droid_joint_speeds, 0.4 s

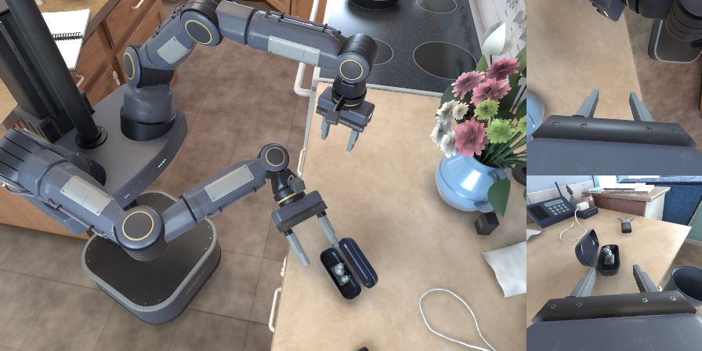R joints -1 96 77 64 16 -94 88, 706 12 39, 81 -40 -42, -44 -90 0, 68. L joints -20 52 -43 46 13 88 80, 621 238 138, 0 0 -100, -100 2 0, 56. Torso joints 508. Camera 798 -363 791, -32 51 -80, 84 54 0

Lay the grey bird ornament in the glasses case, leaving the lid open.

[-0.06, -0.07, 0.04, 0.21, 0.06, -0.26, 0.02, 0.38, 0.00, 0.00, 0.00, -0.01, 0.00, 0.00, 0.00, 0.49, 0.000]
